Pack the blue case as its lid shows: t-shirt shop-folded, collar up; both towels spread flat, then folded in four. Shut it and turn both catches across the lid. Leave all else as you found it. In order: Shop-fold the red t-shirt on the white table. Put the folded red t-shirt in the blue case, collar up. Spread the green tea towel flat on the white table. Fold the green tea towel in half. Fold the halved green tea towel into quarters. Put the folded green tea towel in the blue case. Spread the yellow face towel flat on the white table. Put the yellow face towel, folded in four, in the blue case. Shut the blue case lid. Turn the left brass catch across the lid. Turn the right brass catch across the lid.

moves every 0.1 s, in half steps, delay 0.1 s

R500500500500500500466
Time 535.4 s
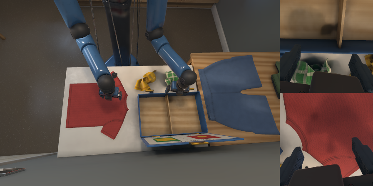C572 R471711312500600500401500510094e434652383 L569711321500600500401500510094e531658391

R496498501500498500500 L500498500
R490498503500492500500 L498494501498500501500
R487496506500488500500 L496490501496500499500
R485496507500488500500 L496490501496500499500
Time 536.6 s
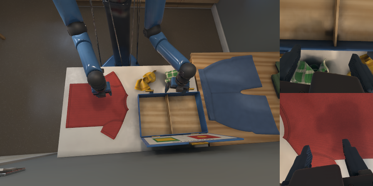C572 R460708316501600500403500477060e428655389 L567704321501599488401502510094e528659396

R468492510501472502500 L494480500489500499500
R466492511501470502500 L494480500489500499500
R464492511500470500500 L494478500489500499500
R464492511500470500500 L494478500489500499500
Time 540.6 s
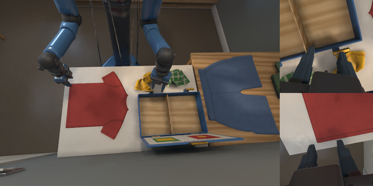C572 R410700332500600500503500400040e417659409 L536688318502596471410514541045e523659410

R491510505 L440522510511528496500
R491510505500498500500 L440520515510528497500
R491510505 L438522522510530497500
R490510503 L436522528510532497500
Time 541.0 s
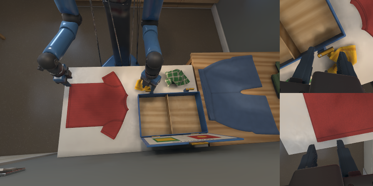C572 R408702333500600500503500400040e417659410 L523693321500598479421513560045e525659409

R490510503 L435520535510532497500
R491510505 L436520537510532497500
R491510505 L437520541510532497500
R493510504500498500500 L438520544510532497500
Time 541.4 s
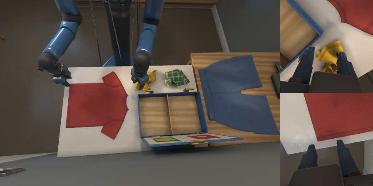C572 R406705334500600500503500400040e417659411 L509697328499599487439510578045e527659411

R493510504 L437520547510532497500
R491510505 L438520544510532497500
R490510503 L440520542510532499500
R490510503 L441518539510530499500
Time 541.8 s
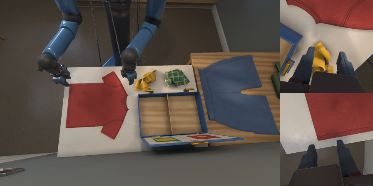C572 R404707334500600500504500400040e418659412 L495702339500600494460505592045e530658413

R493510504 L444518536508526498500
R493508504500498500500 L446518534506522498500
R493508504 L449518533504518501500
R493508504 L453516529503514501500
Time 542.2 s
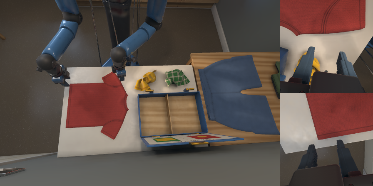C572 R402709335500600500505500400040e418659413 L483706346501600499478501598045e531659410

R492508502 L456514526500510500500
R494506502 L458514526500510500500
R494506502 L462514525501510502500
R494506502 L465512521501508502500
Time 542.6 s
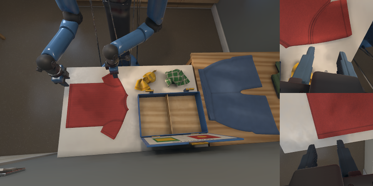C572 R401711336500600500505500400040e418659413 L473710353501600500487501599045e531659407

R494504502 L469510520501508502500
R497504503 L472510517500506500500
R497504503 L478508515500506500500
R496504501500498500500 L481506512
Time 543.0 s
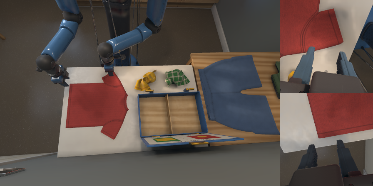C572 R400712336500600500505500400040e418659414 L467712357501600499492501600045e530659405

L488504508501502502500
hold
hold
hold
R500504500 L502504499
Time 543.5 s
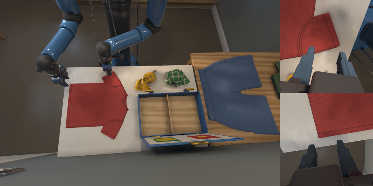C572 R399712336500600500506500400040e418659414 L465713358500600500494500600045e529659405

R500516500e501518502 L500516500e500518500
R500534500e501536502 L500532500e500536500
R500546500e501544502 L500544500e500544500
R500548500e501542502 L500550500e500542500
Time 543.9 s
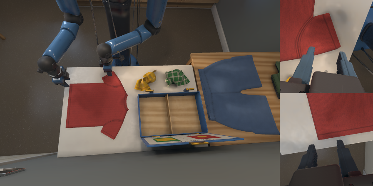C572 R399717336500600500506500400040e418663414 L465717358500600500494500600045e529663405

R500546500e501542502 L500548500e500542500
R500536500e501542502 L500536500e500542500
R500520500e500534500 L500520500e499534498
hold
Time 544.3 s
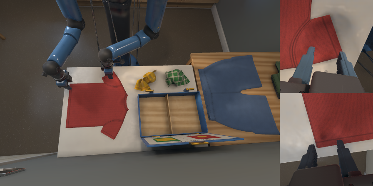C572 R399727336500600500506500400040e418672414 L465727358500600500494500600045e529672405

hold
hold
hold
hold
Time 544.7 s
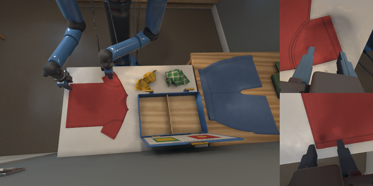C572 R399727336500600500506500400040e418674414 L465728358500600500494500600045e529674405

R500506500 L501504502
R500512500 L503510501
R498516501 L503516501
R499518503 L503518501
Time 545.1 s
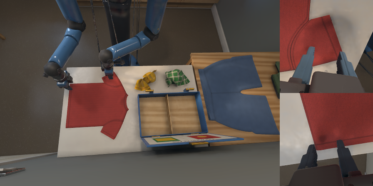C572 R399729336500600500506500400040e418674414 L465729358500600500494500600045e530674405

R499522503 L503518501
R498520501 L503520503
R497516499 L501516502
R498512501 L501512502
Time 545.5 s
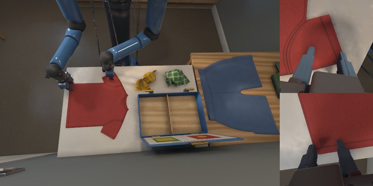C572 R399733336500600500506500400040e418674414 L466734359500600500494500600045e530674406

R500508500
hold
hold
R500498500
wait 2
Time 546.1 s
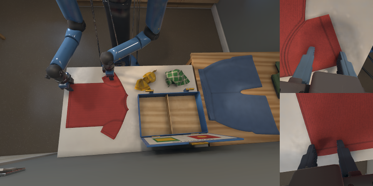C572 R399735336500600500506500400040e418674414 L466735359500600500494500600045e530674406

R500502500 L500502500
R500504500 L500504500
R500504500 L500504500
R500504500 L500504500
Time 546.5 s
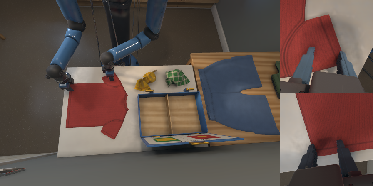C572 R399735336500600500506500400040e418674414 L466735359500600500494500600045e530674406

R500506500 L500506500
L500508500
hold
R500506500
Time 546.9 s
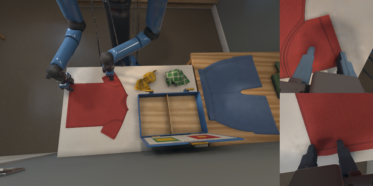C572 R399736336500600500506500400040e418674414 L466736359500600500494500600045e530674406

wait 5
R500506500500500500492 L502506499499502498492
hold
hold
hold
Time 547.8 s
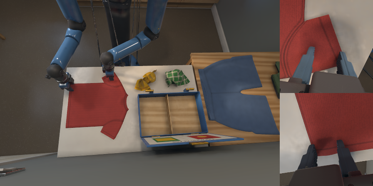C572 R399736336500600499506499400040e418674414 L466736359500600500495500600041e530674405

R501504502502500499492 L500504500500500500492
R501506502502500499492
R501506502502500499492 L502506499500500500492
R501506502502500499492
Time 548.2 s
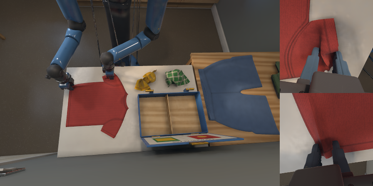C572 R399735336500600499506499400021e418674414 L466736359500600500495500600023e530674406

R499506503502500499492 L502506499499500498492
R499506503500500500493
R501506502500500500495 L500504500500500500494
R501506502502500499496
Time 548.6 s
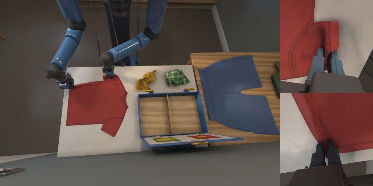C572 R399735336500600499506499400008e418674414 L466736359500600500495500600008e530674405

L502506499500498500497
R500506500502500499497
L501506502501500497500
hold
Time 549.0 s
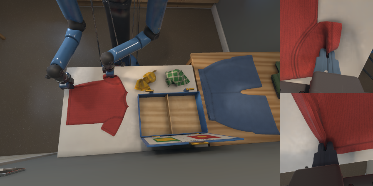C572 R399735336500600500506500400004e418674414 L466736359500600500494500600004e530674406

R500508500 L502506499500500500497
L502506499500500500500
R500506500
hold
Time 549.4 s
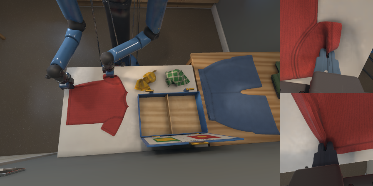C572 R399735336500600500506500400004e418674414 L466736359500600500494500600004e530674406

hold
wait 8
R500504500 L502498499
R500502500 L501492497
R500500500 L501484496
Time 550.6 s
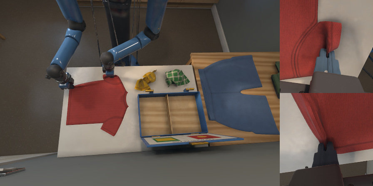C572 R399735336500600500506500400004e418674414 L466735359500600500494500600004e530674406

R500496500 L500478494
R500492500 L500476494
R499492498 L501476491
R501492496 L501474489
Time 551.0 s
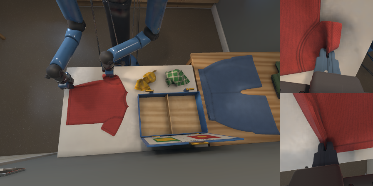C572 R399734336500600500506500400004e418674414 L466730357500600500494500600004e530674405

R501490496 L500474485502500499500
R501490496503502501500 L501476483
R501490496504502501500 L502478480504500499500
R501490496506500500500 L501476477504500501500
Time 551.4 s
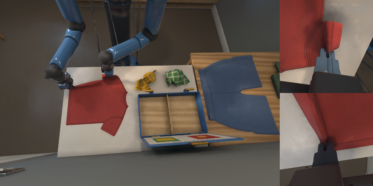C572 R399732335500600501505501400004e418674413 L466725354501600501494499600004e528674404

R500490494508500500500 L501476470504500501500
R500490492511500501500 L504476465506500500500
R501490489511500501500 L503478461506500500500
R500492487511500501500 L501484458506500500500
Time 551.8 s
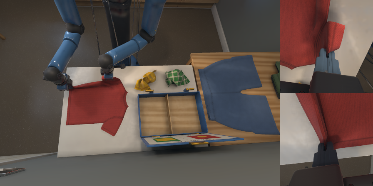C572 R399730334499600508505508400004e417674408 L467720347500600505494495600004e523674400

R501496489511500501500 L501488458506500498500
R501498489511500501500 L502494460506500500500
R501498489511500501500 L502500460509500501500
R500498487511500501500 L504504459511500501500
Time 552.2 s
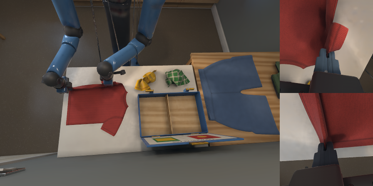C572 R399729331499599516505516401004e415673401 L467718338500599511494489599004e518673393

R500500487511500501500 L504506459513500500500
R500500487513500500500 L503510461513500500500
R500500487513500500500 L501512462513500500500
R501500489511500501500 L501512464511500501500
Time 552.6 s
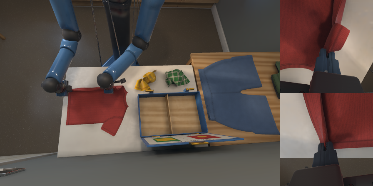C572 R399729328498597524505525403004e414672394 L468720329500598520494480598004e513672384

R501498491508500500500 L502512466511500501500
R502498493508500500500 L503514470511500501500
R500502494511500501500 L504514472511500501500
R500502494509500501500 L502516474511500501500
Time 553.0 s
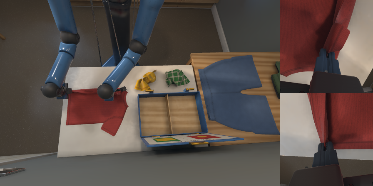C572 R399729326498595531505531405004e413670388 L468723322499596529494471596004e509669375

R500502494506500500500 L500518475511500501500
R501504496506500500500 L501518477508500500500
R499504498508500500500 L502518480506500500500
R499502498506500500500 L501516483506500500500
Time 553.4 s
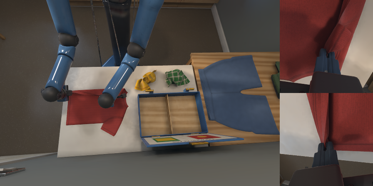C572 R400730325498593537505537407004e413669383 L468727316499593536494464593004e506665366

R499502498504500501500 L499514484506500500500
R499504498504500501500 L500512487504500501500
R501502497504500501500 L501510491504500501500
L503506495
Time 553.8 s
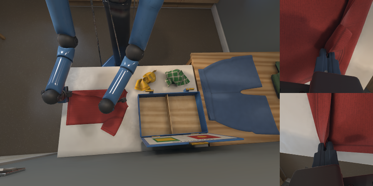C572 R399731325498592540505540409004e413668380 L469730313498592540495460592004e504662360

R500500500
hold
hold
hold
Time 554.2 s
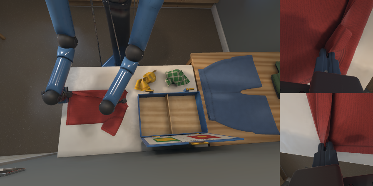C572 R399731324498591541505541409004e413667379 L469730312498591541495459591004e504661359

R501500502 L499500503
R499500504 L497500505
R500502506 L499502509
R500502508 L500502513
R500502508 L500502515
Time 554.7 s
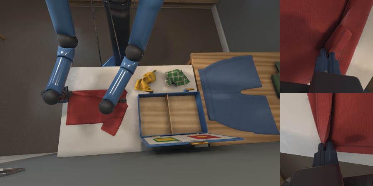C572 R399731325498591541505541409004e413668380 L468731313498591541495459591004e504661360

R498500507 L500502513
R497500505 L499502511
R499502504 L500502508
hold
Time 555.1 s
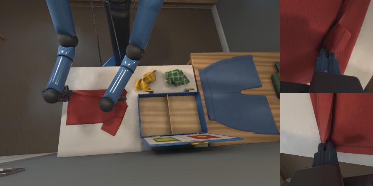C572 R399731327498591541505541409004e413668381 L468731316498591540495460591004e505663362

R501500502
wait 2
R499498498500500500531 L499500498500500500531
R501498496 L499498496
R500498494 L500498494
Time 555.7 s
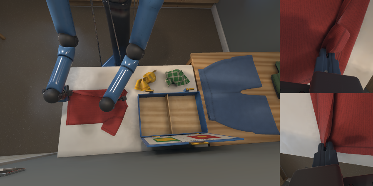C572 R399732327498591541505541409004e413668381 L468731316498591541495459591004e505663362

R500498492498500501500 L502498493
R501498491 L502498493498500501500
R501498491 L500496492
R500498494497500499500 L500498494
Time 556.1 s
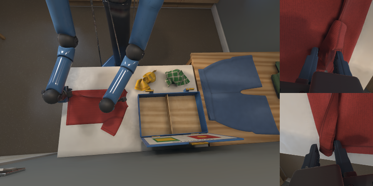C572 R399731325497592540505540408035e413668380 L468731315498592540495460591035e505662361

R501498496 L501498496
hold
L499498498
R500500500
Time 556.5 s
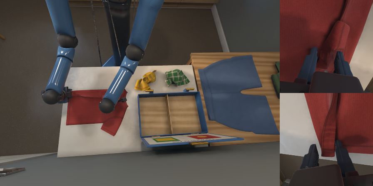C572 R400731324498592539505539408035e413668380 L468731314498592540495460592035e504662361

hold
L500500500498500501500
R501500496496500499500 L499502496494500500500
R500502492490500501500 L499502490489500499500
R500504487485500500500 L498502486487500498500
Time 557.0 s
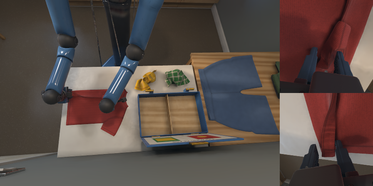C572 R400731323498593538505538408035e413668380 L468731313498593538495462592035e505662361

R502504485485500498500 L497504484485500498500
R500502481481500500500 L497504478481500500500
R501502477479500498500 L500504473479500500500
R502504472482500497500 L501504468481500500500
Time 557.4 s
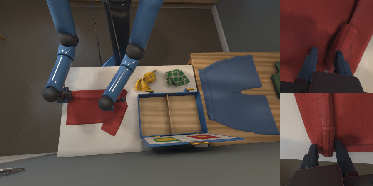C572 R400732320498596526505526404035e413669383 L468732309499596527494473596035e505663364

R503504468485500498500 L503504463485500498500
R503504463485500500500 L503502457485500498500
R502504460485500500500 L502502453485500498500
R501502458485500498500 L502502451485500500500
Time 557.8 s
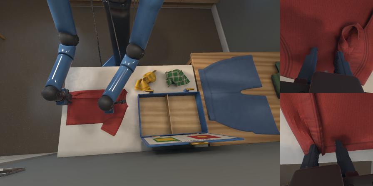C572 R400733313499599514505514401035e413669384 L468732301500599514494486599035e505663363

R503498455485500498500 L503500451487500500500
R503498457487500500500 L504500453487500498500
R502498460489500499500 L502496453487500500500
R501490462492500500500 L503490457492500500500
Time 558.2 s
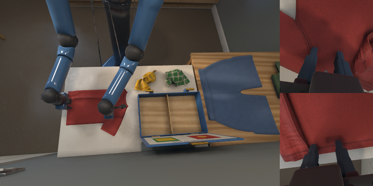C572 R401733304500600504505504400035e413668380 L469733290500600504494496600035e503660359

R502482466 L503482461
R503472470 L503472468
R502462474 L500464475
R501460477 L500462481
